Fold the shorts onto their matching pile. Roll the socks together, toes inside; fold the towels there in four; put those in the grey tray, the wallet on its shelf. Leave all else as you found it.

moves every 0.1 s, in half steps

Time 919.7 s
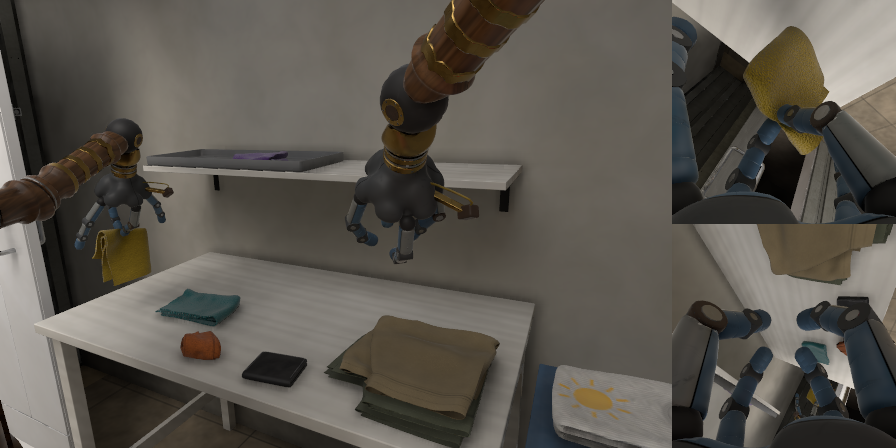C515 R524553433498579562401506489046t500467679i533500679m500533679r467500679e549440306 L355575545473591531573541445004t500503676i616500677m499480678r384500677e346539427

L498464513505524497500
L499466512507524496500
L498466510507524496500
L498466510507524496500
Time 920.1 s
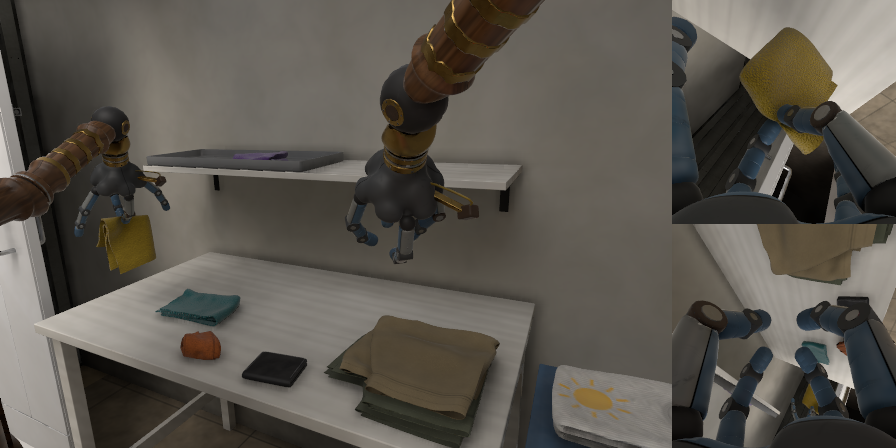C515 R524553433498579562401506489046t500467679i533500679m500533679r467500679e549440306 L355567548482590540562542434003t500503676i616500677m498480678r384500677e346539424

L499466512505524497500
L500464513505524497500
L498464514507524496500
L498464513507524496500
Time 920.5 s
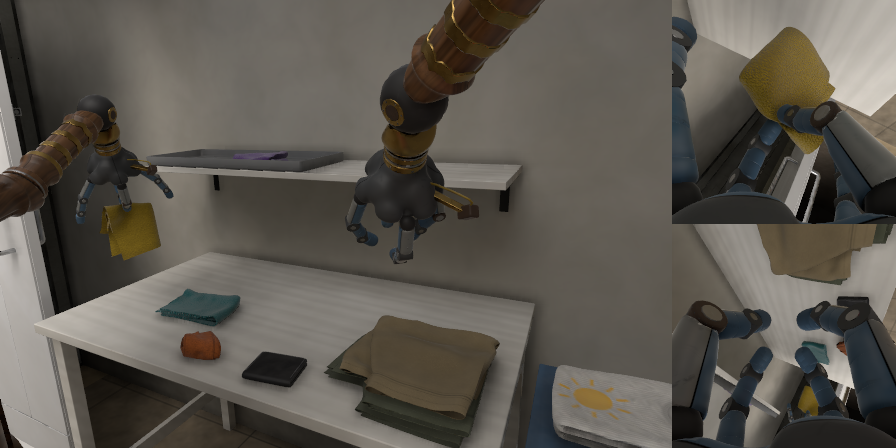C515 R524553433498579562401506489046t500467679i533500679m500533679r467500679e549440306 L356559551492588546550544425003t500503676i616500677m498480677r384500677e345539424

L498462513507524496500
L500460513507524496500
L500460513505524497500
L498458514505522497500
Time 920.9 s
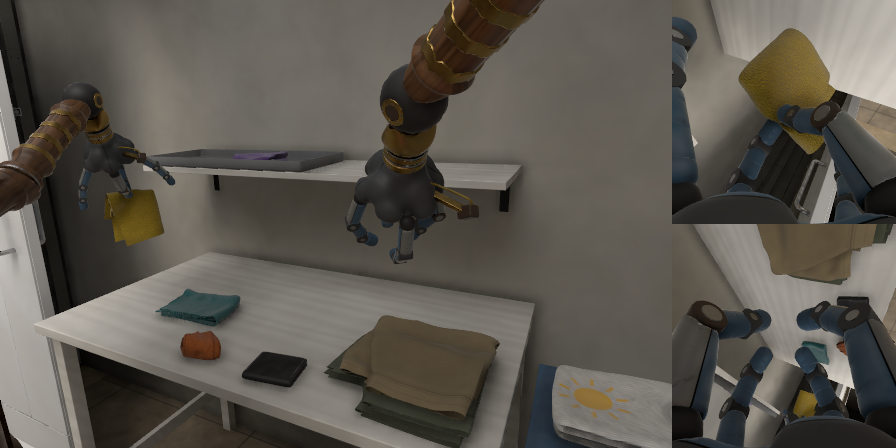C515 R524553433498579562401506489046t500467679i533500679m500533679r467500679e549440306 L357550554502586551537547419003t500503676i616500677m497481677r384500677e344539426

L498452517506522499500
L498446517505524502500
L499444516507524505500
L499440516506522508500
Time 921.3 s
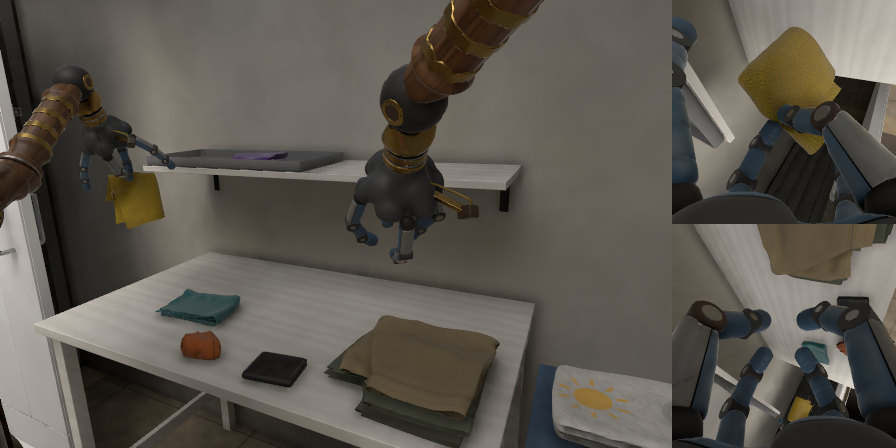C515 R524553433498579562401506489046t500467679i533500679m500533679r467500679e549440306 L358538558510584554520552417003t500503676i616500677m497481677r384500677e343538433

L499452512505516504500
L498476505
L496496500500500500500
hold
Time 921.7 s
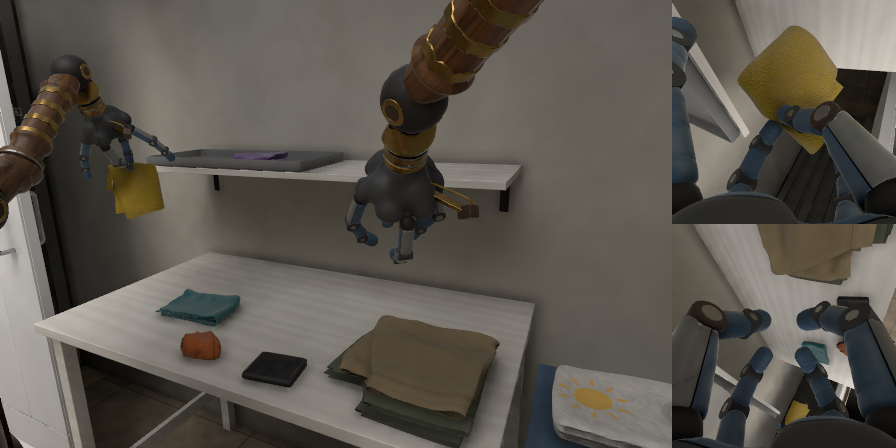C515 R524553433498579562401506489046t500467679i533500679m500533679r467500679e549440306 L358534560511583555516553417003t500503676i616500677m497481677r384500677e342537438

L497500499
L498488501501504502500
L499464507505512504500e488494529
L498444514505516506500e483488545
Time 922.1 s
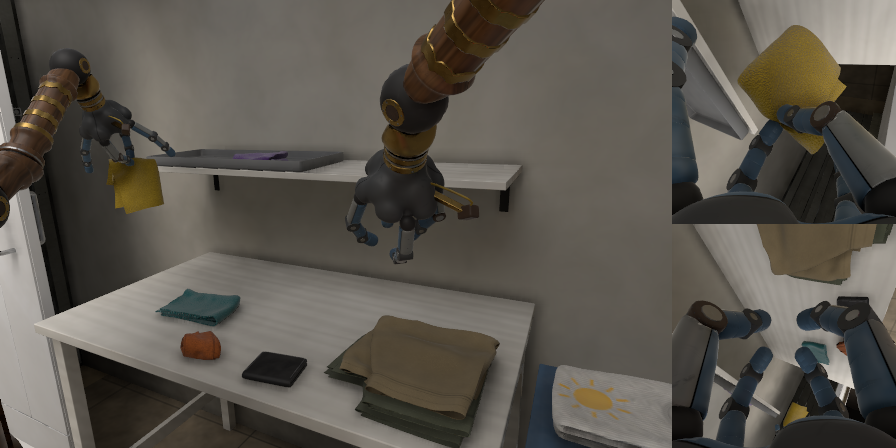C515 R524553433498579562401506489046t500467679i533500679m500533679r467500679e549440306 L358528561512582556509555417003t500503676i616500677m496481677r384500677e341536440

L496438518505518506500
L500436518505520506500
L499438516504520507500
L500438518504520507500
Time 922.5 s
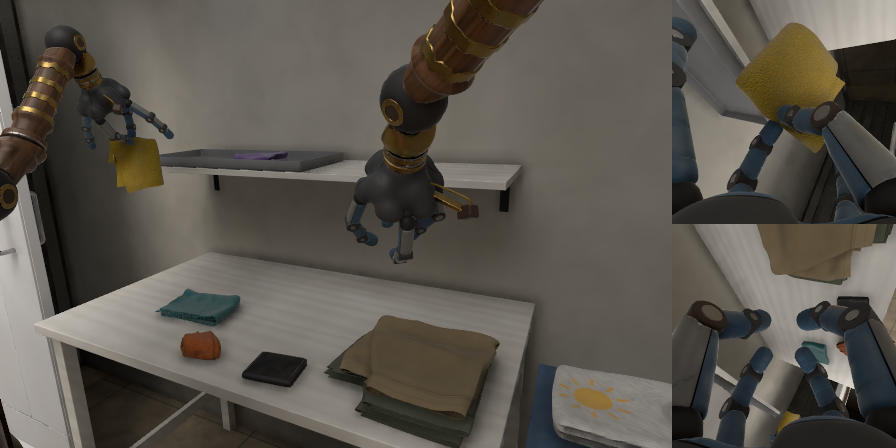C515 R524553433498579562401506489046t500467679i533500679m500533679r467500679e549440306 L359516564515581557496558418003t500503676i616500677m496481677r384500677e337533452

L500438522506520508500
L501440524506522508500
L502446526506522508500
L505450531505520506500
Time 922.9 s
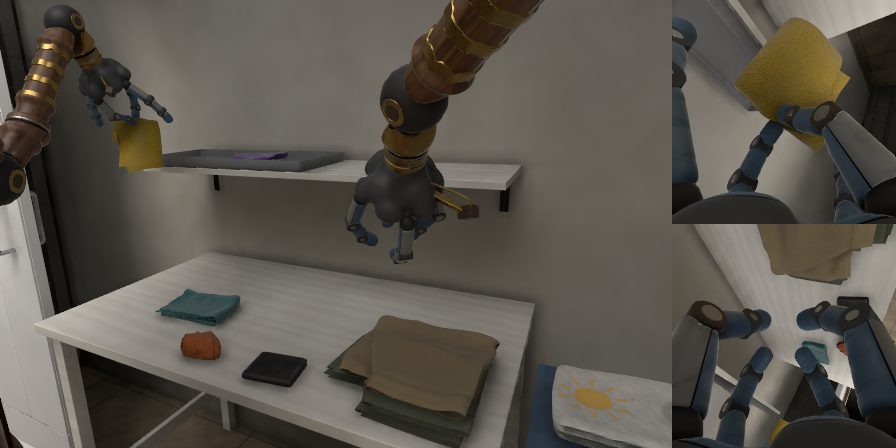C515 R524553433498579562401506489046t500467679i533500679m500533679r467500679e549440306 L360502571519579558477561424002t500503676i616500677m496481677r384500677e334527464

L508454537504518503500
L510460545503514501500
L512464550503510501500e487464554
L516468553502508499500
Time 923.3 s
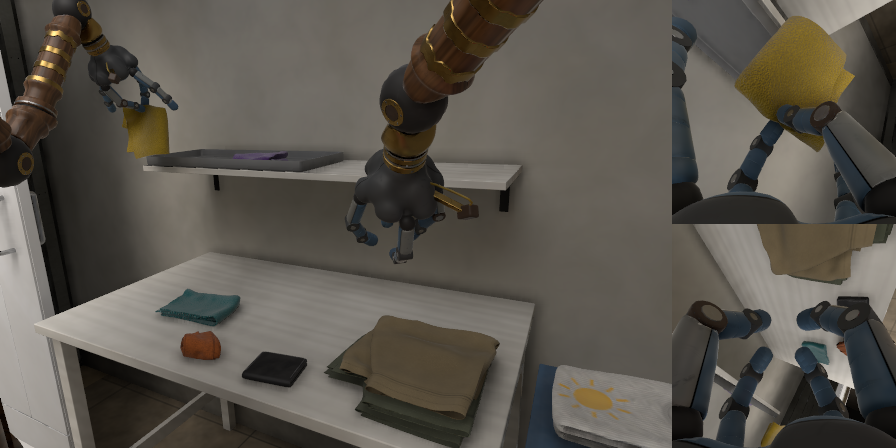C515 R524553433498579562401506489046t500467679i533500679m500533679r467500679e549440306 L363493581524579556469561427002t500503676i616500677m495481677r384500677e331520476

L516472553502508499500
L517476554502508499500
L516480557502508499500m505517490
L519486558502508499500
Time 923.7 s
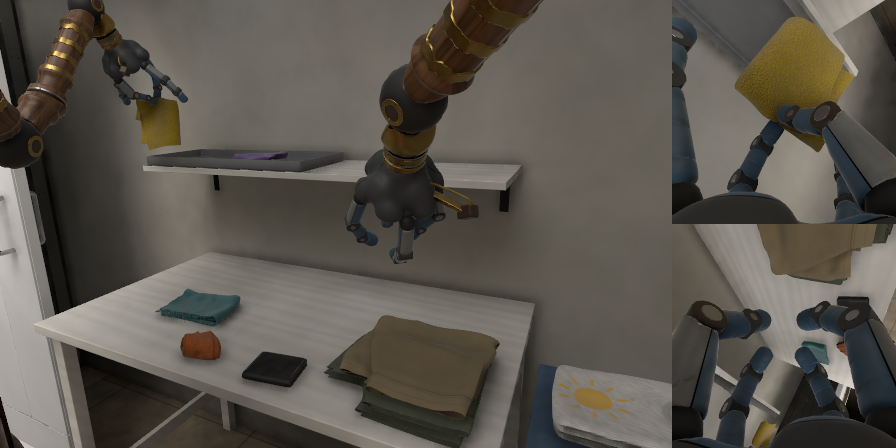C515 R524553433498579562401506489046t500467679i533500679m500533679r467500679e549440306 L367489593527579555465561429002t500503676i616500677m495481677r384500677e331511487

L521492557
L519496558502502499500
L519498558
L521500557
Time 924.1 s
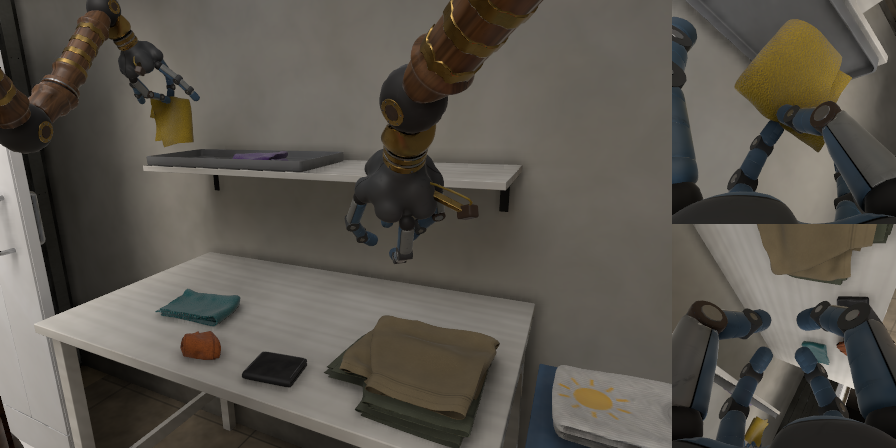C515 R524553433498579562401506489046t500467679i533500679m500533679r467500679e549440306 L373488608529579554463561430002t500503676i616500677m495481677r384500677e333504495

L521500557
L522502559
L522504559
L519504558
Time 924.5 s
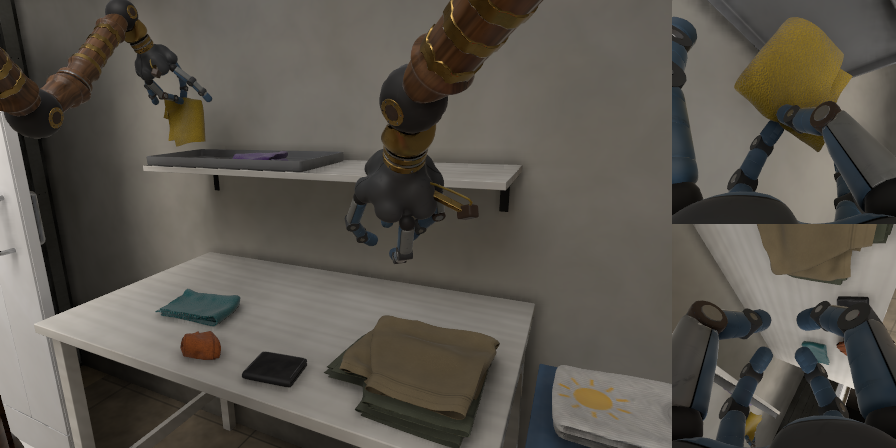C515 R524553433498579562401506489046t500467679i533500679m500533679r467500679e549440305 L379489621529579554463561430002t500503676i616500677m495481677r384500677e336497502

L521506557
L521510557
L521512557e512460528
L521512552
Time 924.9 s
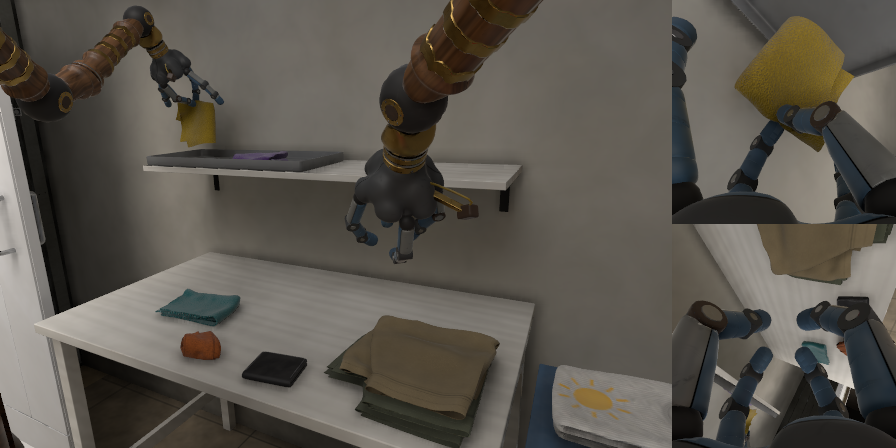C515 R524553433498579562401506489046t500467679i533500679m500533679r467500679e548440305 L384491635529579554463561430002t500503676i616500677m495481677r384500677e339488508

L515514546
L513514538
L509508527
L506506515
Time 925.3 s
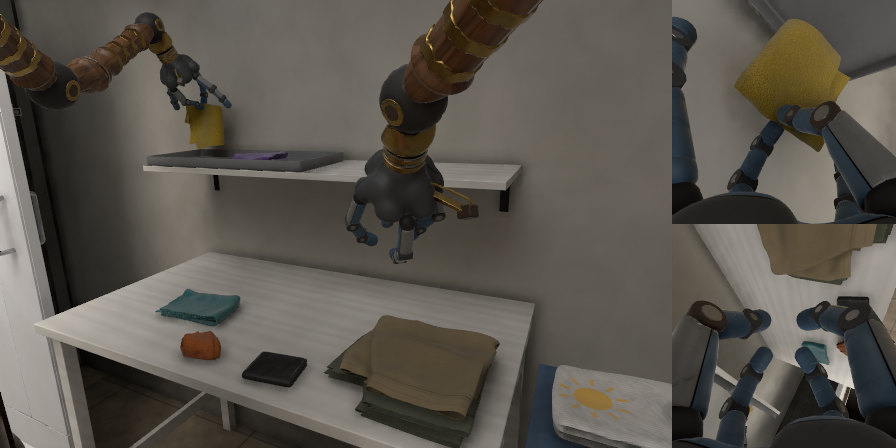C515 R524553434498579562401506489046t500467679i533500679m500533679r467500679e548440305 L388494643529579554463561430002t500503676i616500677m495481677r384500677e342482512

hold
hold
hold
hold
hold
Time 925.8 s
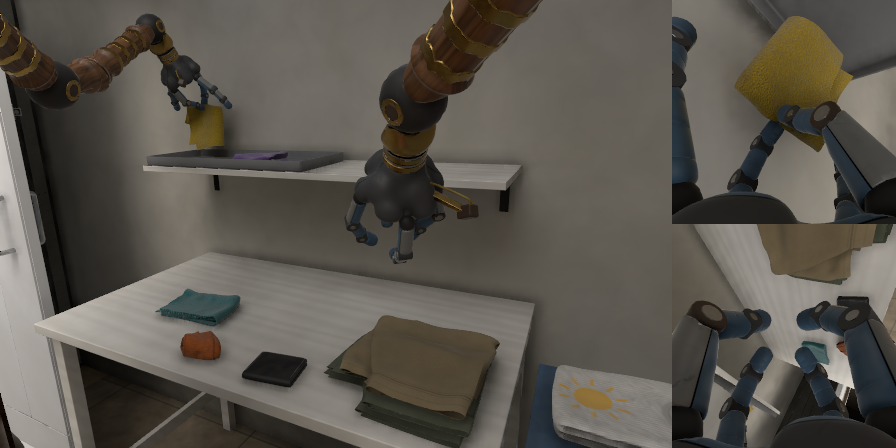C515 R524553433498579562401506489046t500467679i533500679m500533679r467500679e548440305 L388494643529579555463562430002t500503676i616500677m495481677r384500677e342482512

hold
L497498499
hold
hold
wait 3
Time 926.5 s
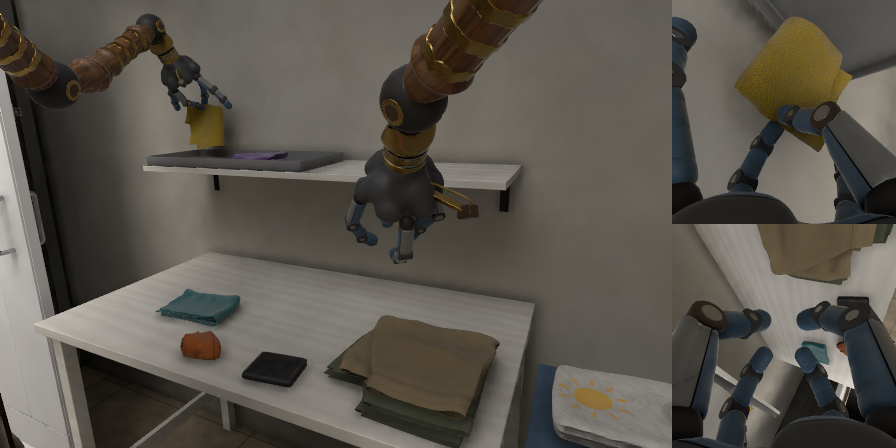C515 R524553433498579562401506489046t500467679i533500679m500533679r467500679e548440305 L388494643529579555463562430002t500503676i616500677m495481677r384500677e342482512

hold
L499500503
L502500508
L506500511
L505502509
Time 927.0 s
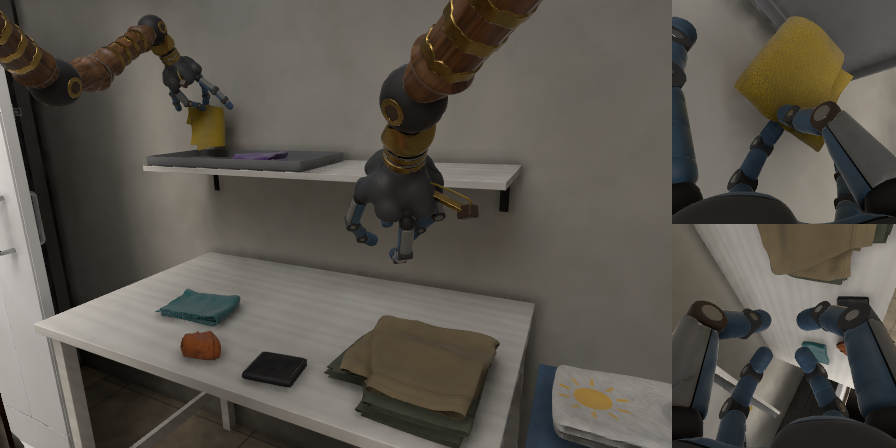C515 R524553433498579562401506489046t500467679i533500679m500533679r467500679e548440305 L389495645529579554463562430002t500503676i616500677m495481677r384500677e343480513

L497506495
L490508480
L485510476
L485510476
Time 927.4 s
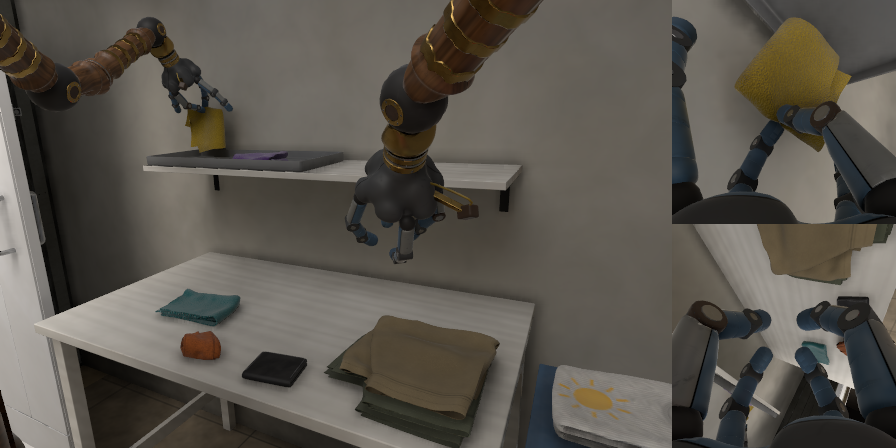C515 R524553434498579562401506489046t500467679i533500679m500533679r467500679e548440305 L388497643529578555463562431002t500503676i616500677m495481677r384500677e342483511

L484508477498502501500
L485508476
L486508478498500501500
L488508477
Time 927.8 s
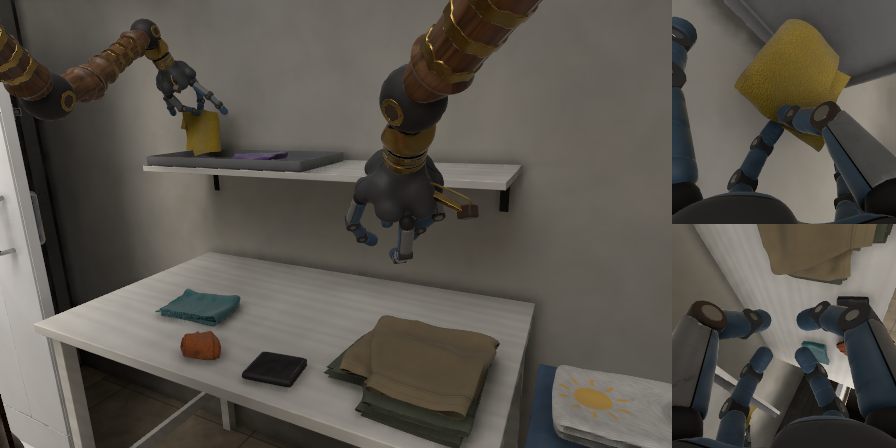C515 R524553433498579562401506489046t500467679i533500679m500533679r467500679e548440305 L385499638529579554463561430002t500503676i616500677m495481677r384500677e340488508

L485508476498500501500
L485508476
L485508476498500501500
L486510478
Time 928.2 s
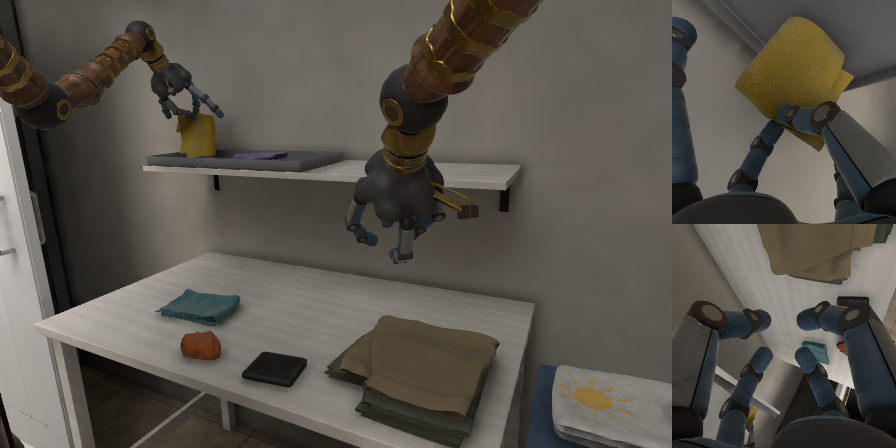C515 R524553433498579562401506489046t500467679i533500679m500533679r467500679e548440305 L383501633528580553462560430002t500503676i616500677m495481677r384500677e339493505

L486510478496500502500
L486512478
L487510480
L487512480496500502500
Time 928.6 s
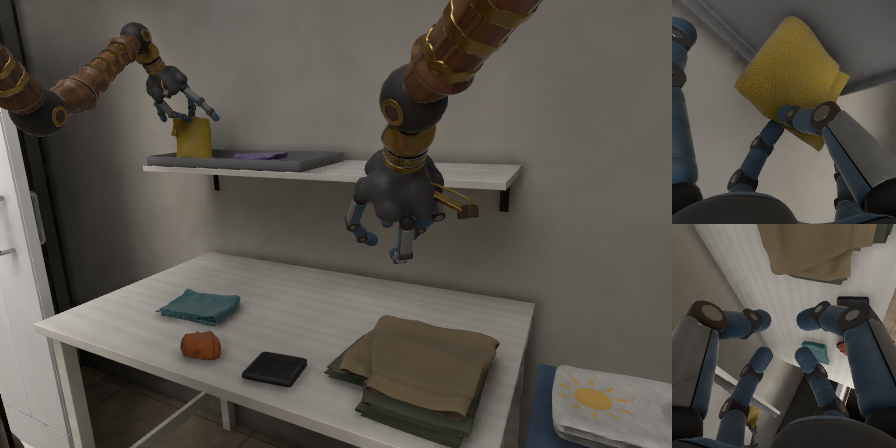C515 R524553433498579562401506489046t500467679i533500679m500533679r467500679e549440305 L380504629527581552462559429002t500503676i616500677m495481677r384500677e337496502

L486514478
L486514478496502502500
L487514480
L488514481498502501500
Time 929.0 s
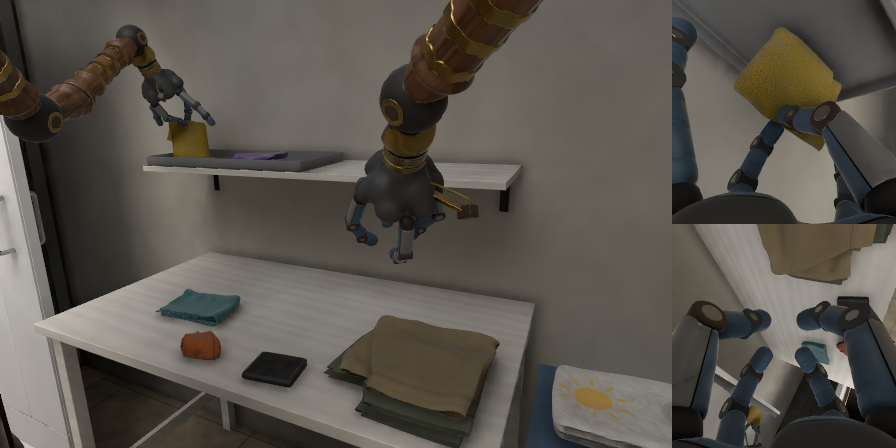C515 R524553433498579562401506489046t500467679i533500679m500533679r467500679e549440305 L377507624526582550461557428002t500503676i616500677m495481677r384500677e336500499

L488518481496502502500
L488516481
L488516481497500504500
L488518481
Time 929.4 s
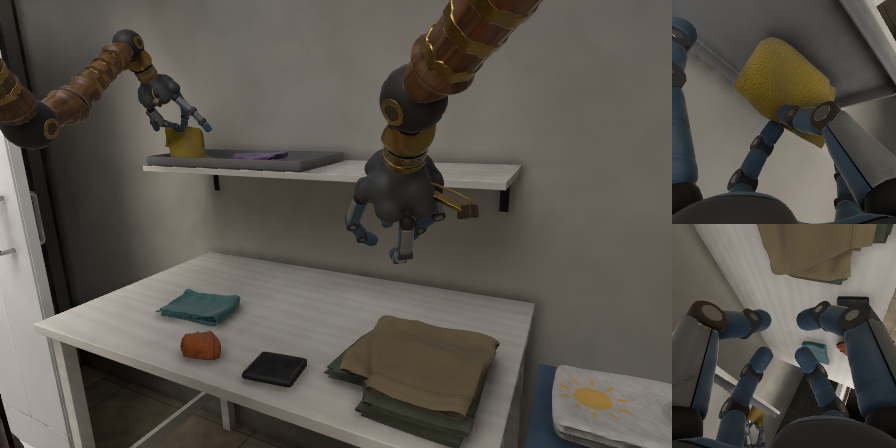C515 R524553433498579562401506489046t500467679i533500679m500533679r467500679e549440305 L375511620525584548459555427002t500503676i616500677m495481677r384500677e335503497

L489518483499502503500
L489518483497502504500
L489520483497502504500
L492520484497502504500
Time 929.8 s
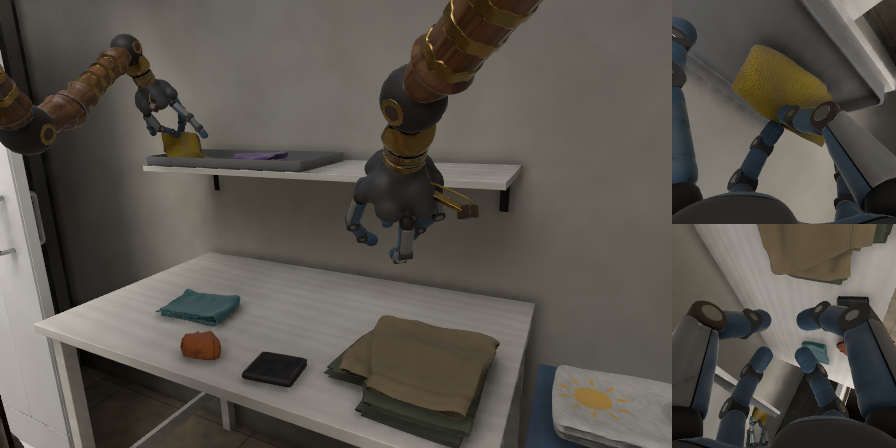C515 R524553433498579562401506489046t500467679i533500679m500533679r467500679e549440305 L373516616524585547457553427002t500503676i616500677m495481677r384500677e334506494

L493520486
L493520486497502504500
L491520487
L492516489499502503500
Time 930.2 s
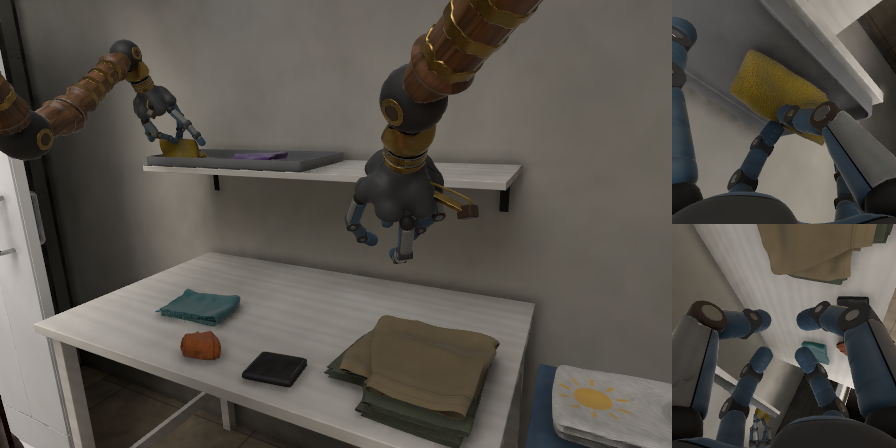C515 R524553433498579562401506489046t500467679i533500679m500533679r467500679e549440306 L372521613522586546455551427002t500503676i616500677m495481677r384500677e334508491

L494512492499502503500
L495508494499502503500
hold
hold
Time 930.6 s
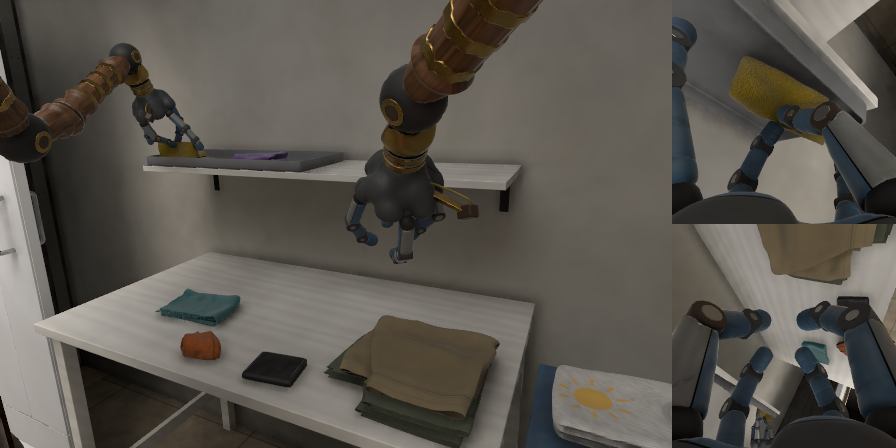C515 R524553433498579562401506489046t500467679i533500679m500533679r467500679e549440306 L371523612521587545453549427002t500503676i616500677m495481677r384500677e334509490

hold
L499498503500504500500
L499496507500508500500
L499492512500512500500
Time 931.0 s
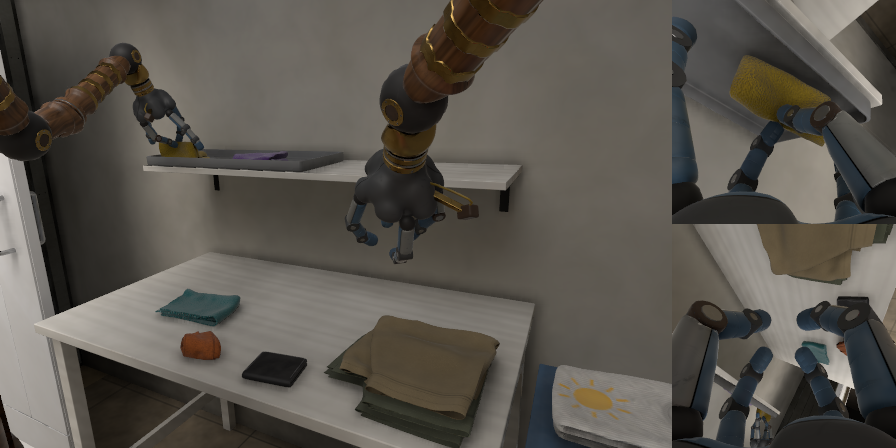C515 R524553433498579562401506489046t500467679i533500679m500533679r467500679e549440306 L372523613523587544451549428002t500503676i616500677m495481677r384500677e334508491

L500490513500514500500
L502492512499516498500e489478522
L504492512499518498500
L503492514500518500500
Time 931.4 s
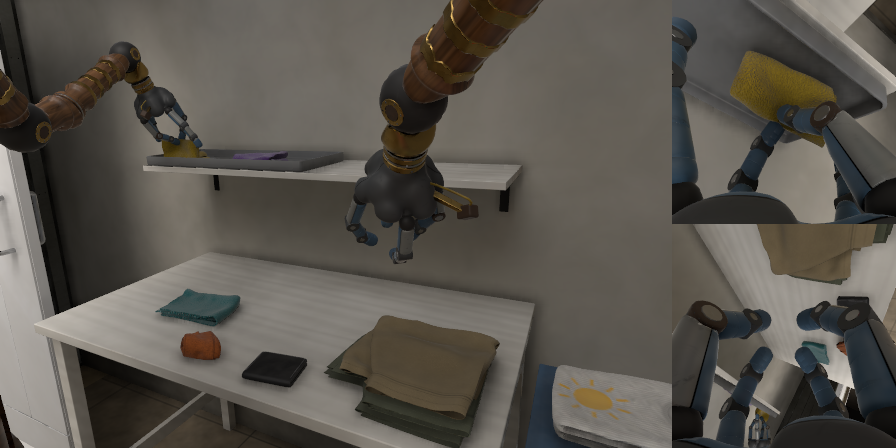C515 R524553433498579562401506489046t500467679i533500679m500533679r467500679e549440305 L373521617529587540441549436002t500503676i616500677m494481677r384500677e332504495

L505494513500516500500
L505494513500516500500
L506496512500516500500
L505496513501516502500
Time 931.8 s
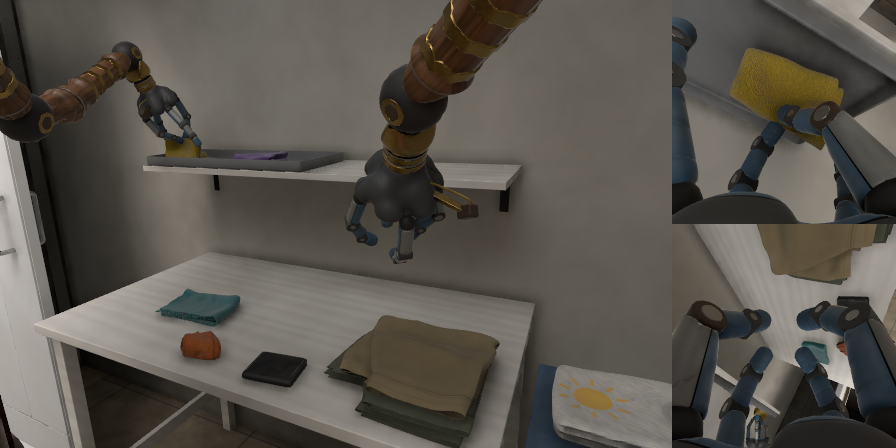C515 R524553433498579562401506489046t500467679i533500679m500533679r467500679e549440305 L375520620533587536433548443002t500503676i616500677m494482677r384500677e331499500

L506496512501516502500
L507494514501516502500
L506496512499516503500
L505496513499516503500
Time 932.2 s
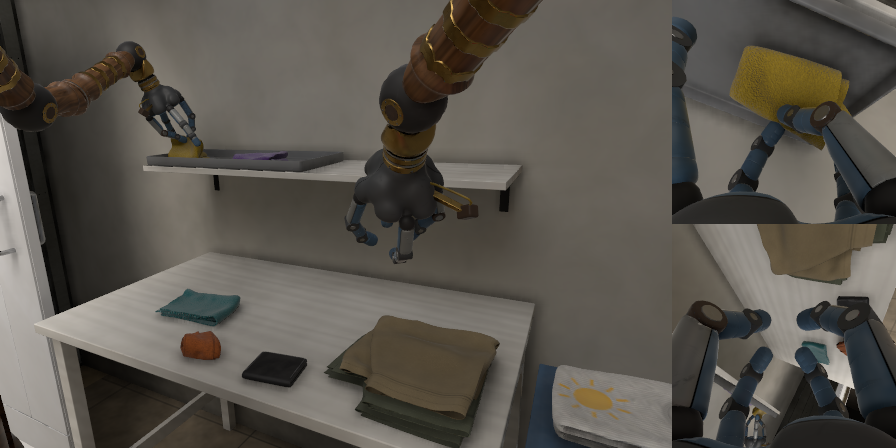C515 R524553433498579562401506489046t500467679i533500679m500533679r467500679e549440305 L377520623535588531426547452002t500503676i616500677m494482677r384500677e332493504

L506496511501516502500
L506496511501516502500
L505498509499516503500
L504498507499516503500
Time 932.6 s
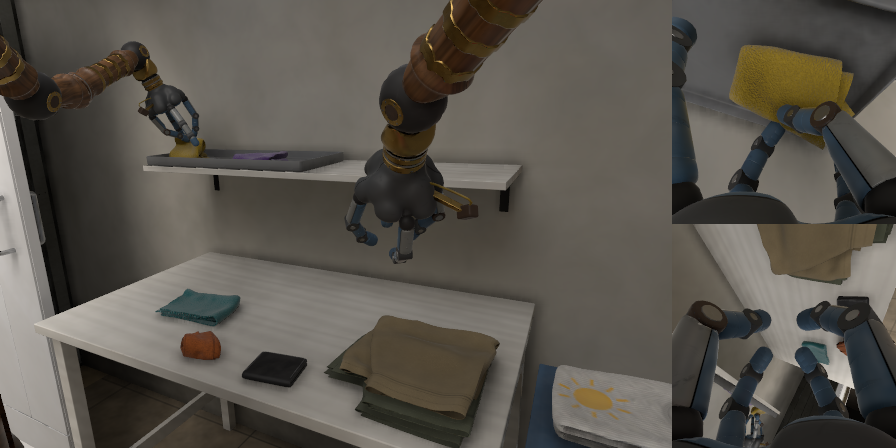C515 R524553433498579562401506489046t500467679i533500679m500533679r467500679e548440305 L379520626537589526420545461002t500503676i616500677m494482677r384500677e332487508

L505502504499516503500
L502502504499514503500
L501502502499512503500
L499500503499510503500
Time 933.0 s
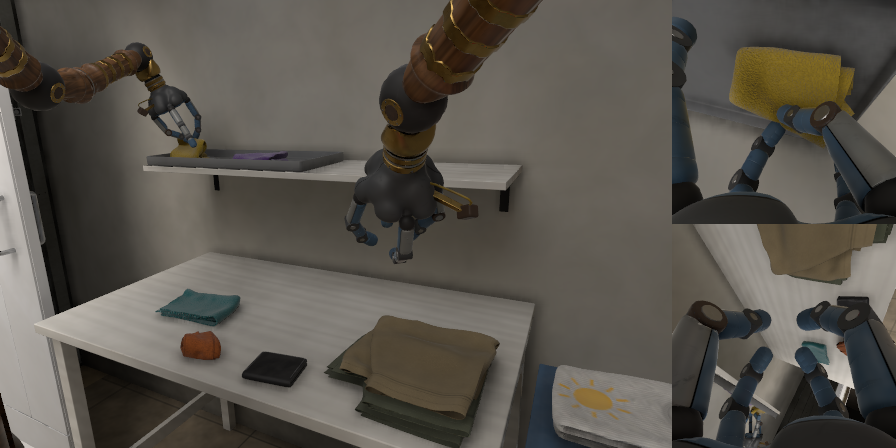C515 R524553433498579562401506489046t500467679i533500679m500533679r467500679e548440305 L380521627538590521415543470002t500503676i616500677m493482677r384500677e334482512

L500502500501506502500
hold
hold
L496496497500500500500
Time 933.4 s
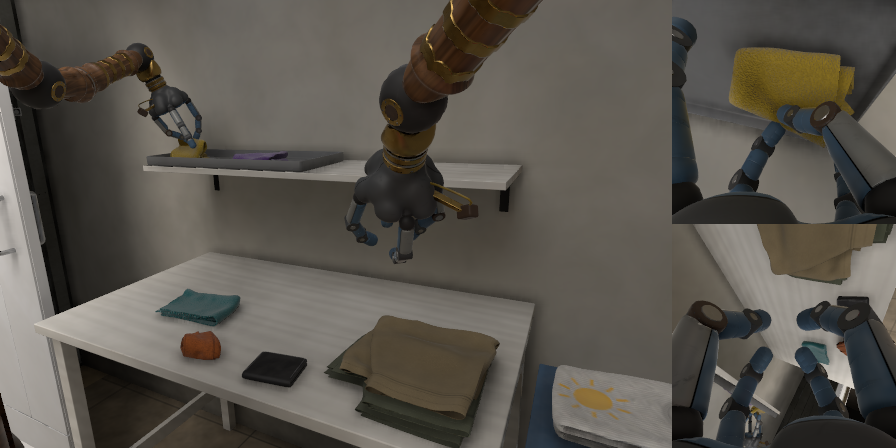C515 R524553433498579562401506489046t500467679i533500679m500533679r467500679e548440305 L380521627538590521414543472002t500503676i616500677m493482677r384500677e334481512

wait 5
L498498496
hold
hold
hold
L500492500
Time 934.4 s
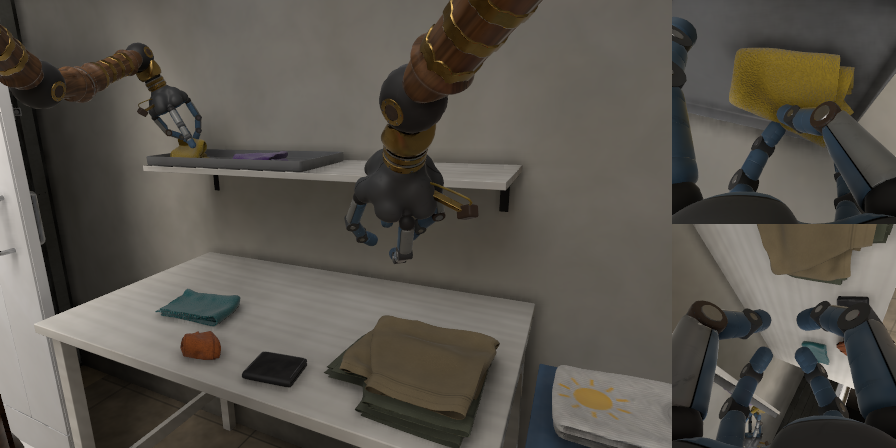C515 R524553433498579562401506489046t500467679i533500679m500533679r467500679e548440305 L380521627538590521414543471002t500503676i616500677m493482677r384500677e334481512

L501484502501498497500
L503478505500494496500
L504474507500492496500
L505470509500492496500
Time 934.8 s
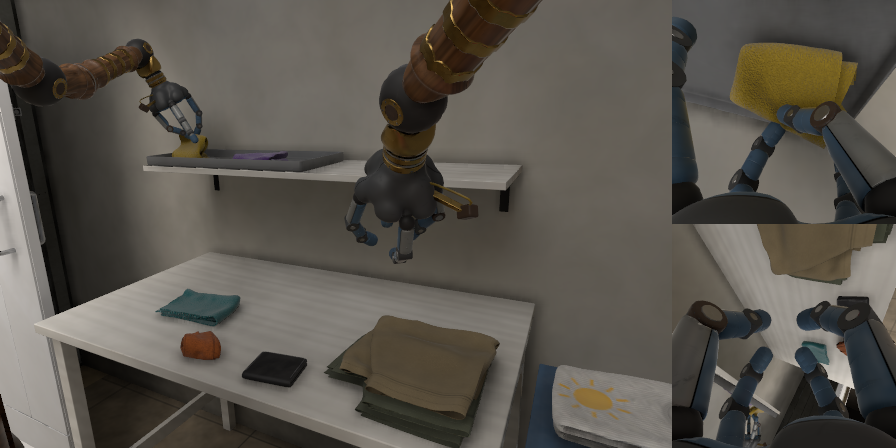C515 R524553433498579562401506489046t500467679i533500679m500533679r467500679e548440305 L381517629539589522416545468002t500503676i616500677m493482677r384500677e334479513

L505472509502492495500
L506472508502492495500
L505472509500492496500
L505470509502492495500
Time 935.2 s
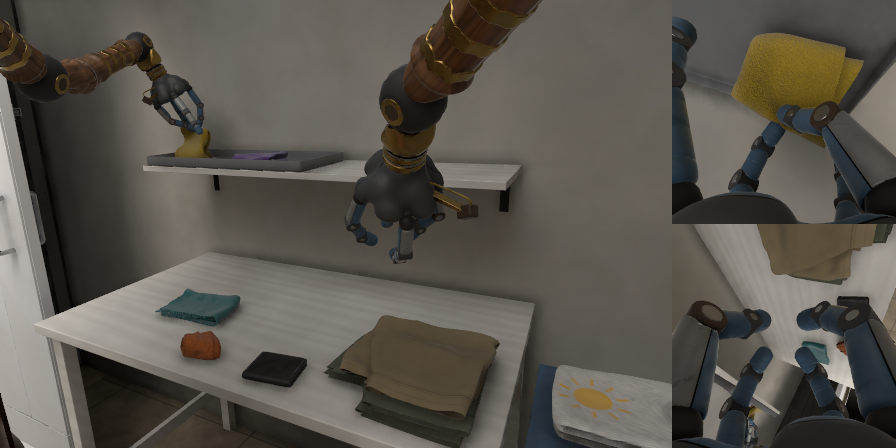C515 R524553433498579562401506489046t500467679i533500679m500533679r467500679e548440305 L382511631541588525420548463002t500503676i616500677m494482677r384500677e335477514

L505472509502490495500
L505474509502490495500
L506470511502490495500
L506472511502488495500
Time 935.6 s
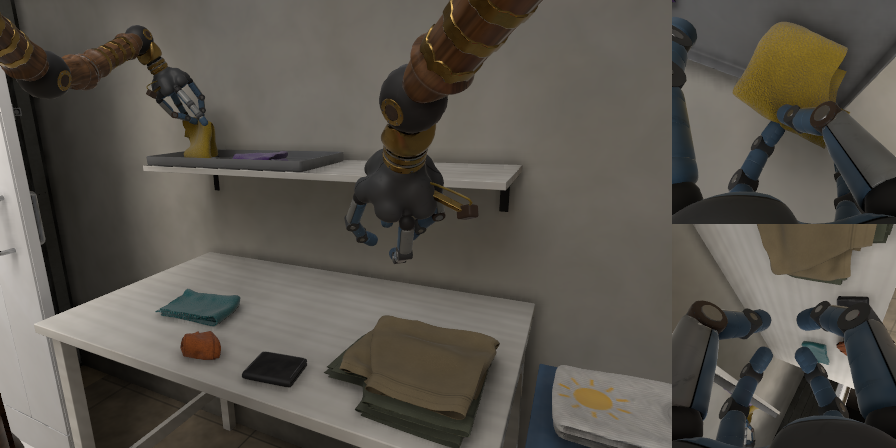C515 R524553433498579562401506489046t500467679i533500679m500533679r467500679e548440305 L384505634542586529425551458002t500503676i616500677m494482677r384500677e336475515

L506472511503488496500
L506474511504490495500
L506474512503490494500
L506476512501488493500
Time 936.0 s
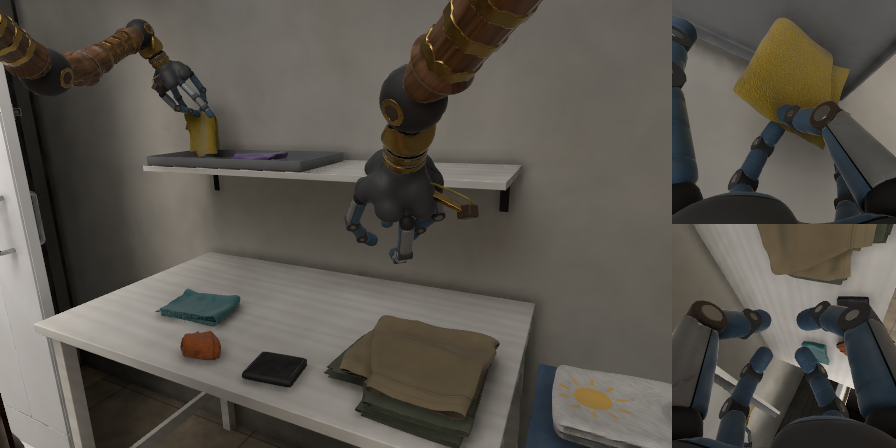C515 R524553433498579562401506489046t500467679i533500679m500533679r467500679e548440305 L386499638543584534431555452002t500503676i616500677m494482677r384500677e337474516

L508476516502488495500
L511482517503488494500
L512486519503488494500
L511488521503488496500
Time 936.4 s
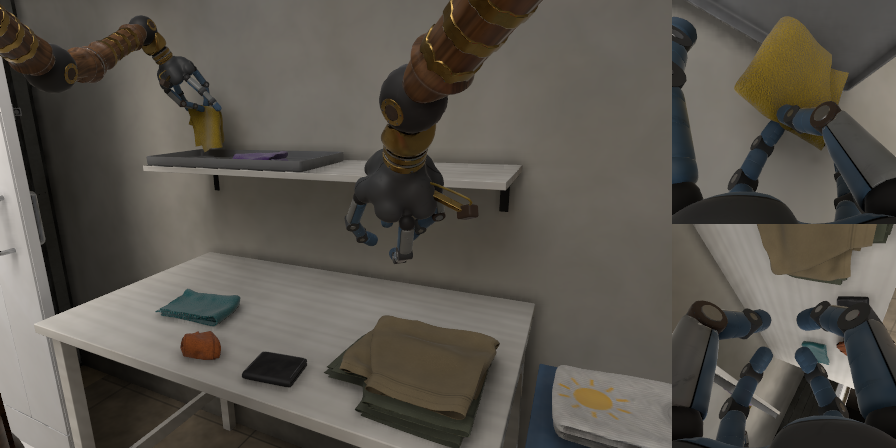C515 R524553433498579562401506489046t500467679i533500679m500533679r467500679e548440305 L388496641543581539438558448002t500503676i616500677m494482677r384500677e340472517

L512488523503488496500
L513490520503488496500
L510494520503488496500
L506504511503490496500
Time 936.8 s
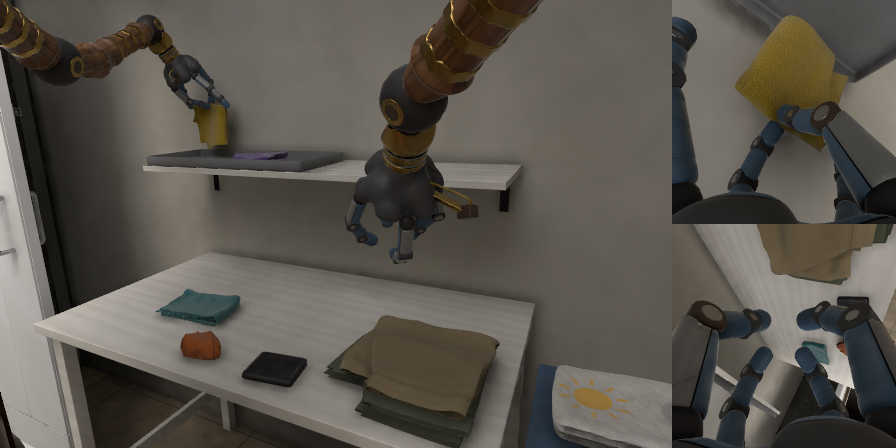C515 R524553433498579562401506489046t500467679i533500679m500533679r467500679e548440305 L392494648541580544445560442002t500503676i616500677m495482677r384500677e343468519

L501512502503494496500
L499510498
hold
hold
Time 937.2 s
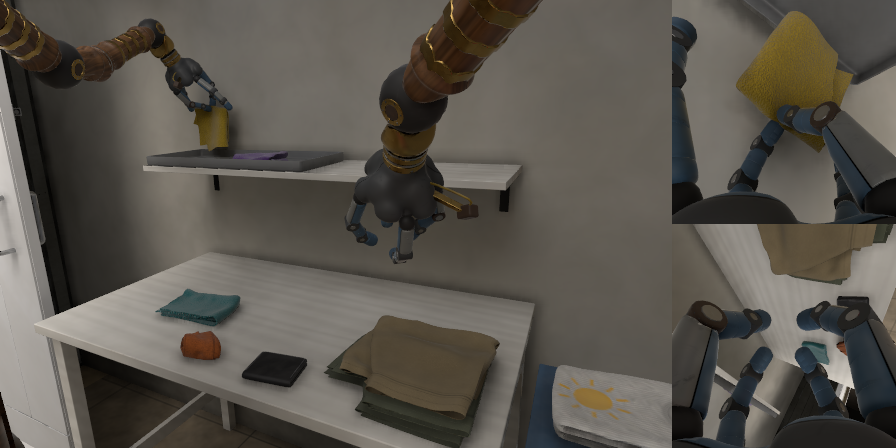C515 R524553433498579562401506489046t500467679i533500679m500533679r467500679e548440305 L392496649541579546447562441002t500503676i616500677m495482677r384500677e343470518

hold
L493504486
L486508478498500501500
L483508473
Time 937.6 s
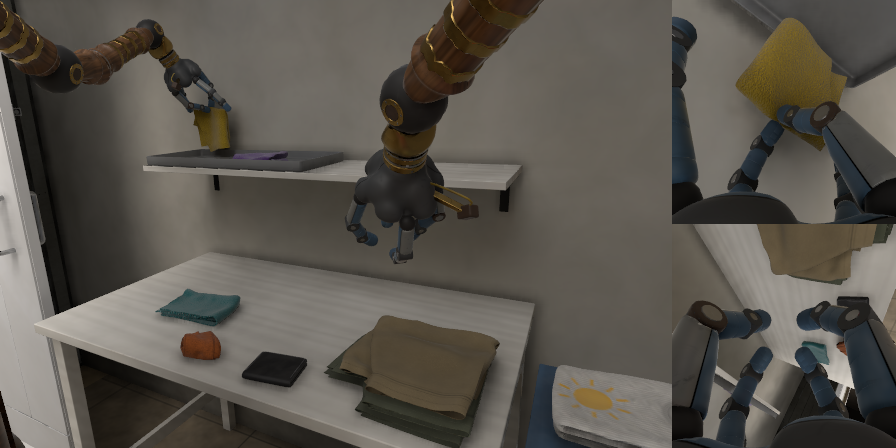C515 R524553433498579562401506489046t500467679i533500679m500533679r467500679e548440305 L391497647541579546447561441002t500503676i616500677m495482677r384500677e342473516

L483506473498500501500e485518492
L483508473499500503500
L483510473499502503500
L484510474497502504500
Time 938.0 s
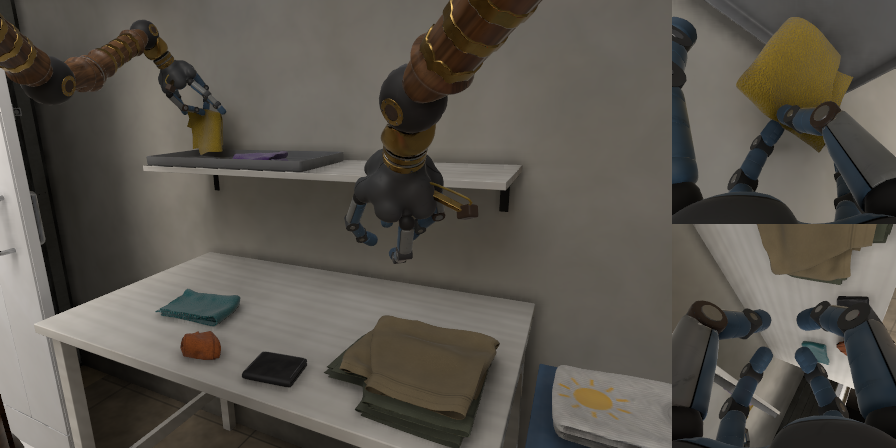C515 R524553433498579562401506489046t500467679i533500679m500533679r467500679e548440305 L388499640540580545446560441002t500503676i616500677m495482677r384500677e339480513

L484512474
L487512475499502503500
L485514476497502504500
L485512476497502504500
